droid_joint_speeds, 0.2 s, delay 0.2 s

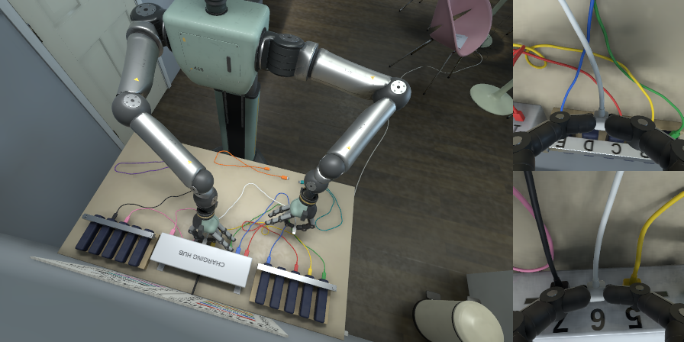R joints 87 -11 -116 61 -58 -15 72, 634 112 42, 43 3 -90, -5 100 1, 10, tips 0 -16 129, 23 102 130, 0 12 130, -23 104 128. L joints 105 82 -124 115 -47 -17 28, 510 422 95, 44 -5 -90, -1 100 -6, 7, tips 0 15 129, 23 -96 134, 0 -10 131, -23 -103 129. Torso joints 770. Base. Camera 768 305 966, -46 -8 -89, -26 96 5

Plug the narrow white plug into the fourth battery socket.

[0.26, 0.08, 0.01, 0.28, -0.11, 0.11, 0.20, 0.75, 0.000, 0.000, 0.000, 0.000, 0.002, -0.008, 0.000, 0.000, 0.000, 0.000, 0.000, 0.000, 0.01, 0.01, 0.01, 0.02, -0.02, 0.00, 0.00, 1.00, 0.000, 0.000, 0.000, 0.000, 0.000, 0.000, 0.000, 0.000, 0.000, 0.000, 0.000, 0.000, -0.003, 0.000, 0.000, 0.00]
